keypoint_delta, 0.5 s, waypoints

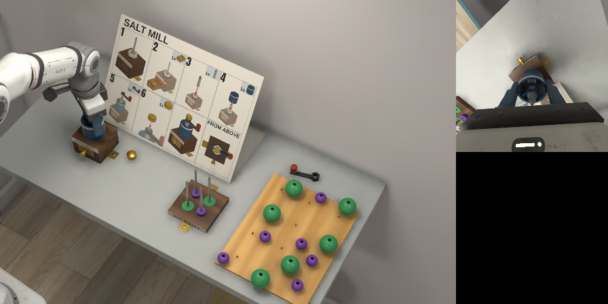R -310 1464 1214, 0 100 0, -50 0 87, 55. Base. Camera 1563, 2 79 61, 100 -2 0

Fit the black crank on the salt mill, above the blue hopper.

R500501500506500490494500511 B500500500
